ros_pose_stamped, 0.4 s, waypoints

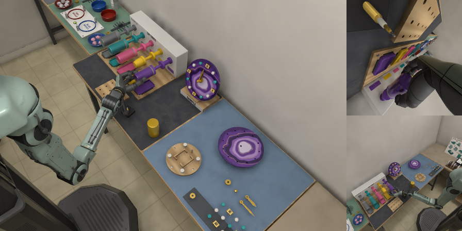R 631 271 116, 100 -2 -2, 1 94 -34, 63, tips 18 15 148, 32 96 150, 7 97 149, -13 50 71. Base. Camera 132 -614 1210, 36 44 -82, 78 -63 1
pose: {position: {x: 0.6311, y: 0.2708, z: 0.1157}, orientation: {x: -0.118, y: 0.703, z: -0.127, w: 0.690}}
gripper: {position: 0.0625}
thumb: {thumb_x: 0.0184, thumb_y: 0.0150, thumb_z: 0.1483}
index: {index_x: 0.0319, index_y: 0.0965, index_z: 0.1501}
middle: {middle_x: 0.0074, middle_y: 0.0968, middle_z: 0.1493}
ring: {ring_x: -0.0133, ring_y: 0.0501, ring_z: 0.0709}
base: {forward: 0.0000, left: 0.0000, turn_left: 0.000}

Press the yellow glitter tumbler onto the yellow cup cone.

pose: {position: {x: 0.6291, y: 0.2709, z: 0.1155}, orientation: {x: -0.118, y: 0.703, z: -0.127, w: 0.690}}
gripper: {position: 0.0708}
thumb: {thumb_x: 0.0190, thumb_y: 0.0113, thumb_z: 0.1481}
index: {index_x: 0.0306, index_y: 0.1006, index_z: 0.1499}
middle: {middle_x: 0.0083, middle_y: 0.1015, middle_z: 0.1492}
ring: {ring_x: -0.0133, ring_y: 0.0484, ring_z: 0.0785}
base: {forward: 0.0003, left: 0.0000, turn_left: -0.001}
